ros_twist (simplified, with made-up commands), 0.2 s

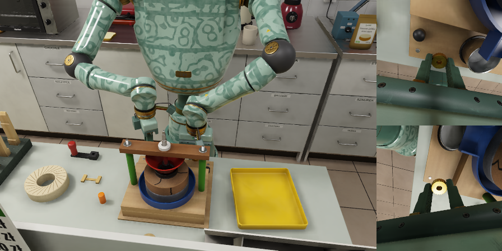R 361 -96 116, 0 -1 -100, 88 47 0, 28. L 344 68 50, 0 0 -100, 0 -100 0, 28. Base. Camera 1104 135 790, -78 -10 -62, -12 99 0

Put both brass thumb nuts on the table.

right_twist: {linear: {x: -0.058, y: 0.012, z: -0.150}, angular: {x: 0.00, y: -0.04, z: -1.65}}
right_gripper: {position: 0.000}
left_twist: {linear: {x: -0.005, y: 0.001, z: -0.074}, angular: {x: 0.00, y: 0.00, z: 0.00}}
left_gripper: {position: 0.001}
cmd_vel: {linear: {x: 0.000, y: 0.000}, angular: {z: 0.00}}
